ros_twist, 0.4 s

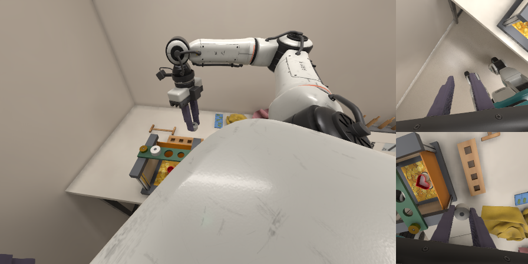R 340 -383 198, -16 -1 -99, 1 -100 1, 32. L 339 109 268, 0 0 -100, -34 -94 0, 35. Base. Head -57 46. Camera 114 -67 559, 38 -58 -72, -84 -55 0

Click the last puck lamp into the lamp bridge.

right_twist: {linear: {x: -0.049, y: 0.190, z: 0.132}, angular: {x: -0.01, y: 0.01, z: 0.63}}
right_gripper: {position: 0.000}
left_twist: {linear: {x: 0.000, y: 0.000, z: 0.000}, angular: {x: 0.00, y: 0.00, z: 0.00}}
left_gripper: {position: 0.035}
cmd_vel: {linear: {x: 0.000, y: 0.000}, angular: {z: 0.000}}
head: {pan: 0.00, tilt: 0.00}
